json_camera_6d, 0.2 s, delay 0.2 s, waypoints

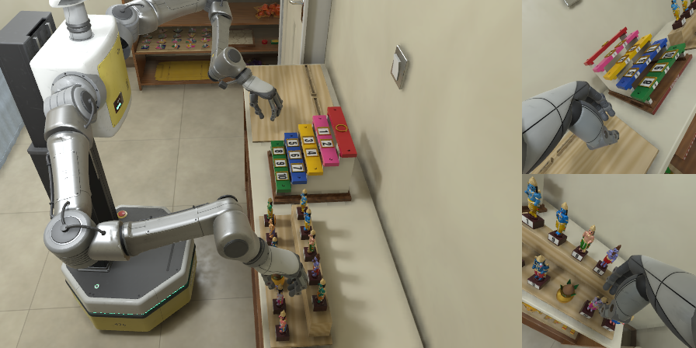R 48 261 1072, -1 73 68, 100 -3 6, 28, tips 15 29 134, 25 73 135, 7 73 135, -11 73 131. L 22 -208 1602, 19 76 62, -92 -9 39, 27, tips 15 -29 134, 25 -72 135, 6 -73 135, -11 -73 131. Base. Camera 1045, 1 -73 -68
{"right": {"position": [0.048, 0.261, 1.072], "rotation": [-0.065, -0.682, 0.728, 0.998, -0.034, 0.057], "gripper": 0.028, "thumb": [0.015, 0.029, 0.134], "index": [0.025, 0.073, 0.135], "middle": [0.007, 0.073, 0.135], "ring": [-0.011, 0.073, 0.131]}, "left": {"position": [0.022, -0.208, 1.602], "rotation": [-0.352, 0.638, -0.685, -0.917, -0.089, 0.388], "gripper": 0.027, "thumb": [0.015, -0.029, 0.134], "index": [0.025, -0.072, 0.135], "middle": [0.006, -0.073, 0.135], "ring": [-0.011, -0.073, 0.131]}, "base": [0.000, 0.000, 0.000]}

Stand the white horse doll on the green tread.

{"right": {"position": [0.047, 0.281, 1.091], "rotation": [-0.063, -0.681, 0.729, 0.998, -0.031, 0.057], "gripper": 0.019, "thumb": [0.016, 0.034, 0.134], "index": [0.025, 0.068, 0.135], "middle": [0.007, 0.068, 0.135], "ring": [-0.011, 0.068, 0.131]}, "left": {"position": [0.022, -0.207, 1.602], "rotation": [-0.352, 0.638, -0.685, -0.917, -0.090, 0.388], "gripper": 0.027, "thumb": [0.015, -0.028, 0.134], "index": [0.025, -0.072, 0.136], "middle": [0.006, -0.073, 0.136], "ring": [-0.011, -0.073, 0.131]}, "base": [0.000, 0.000, 0.000]}
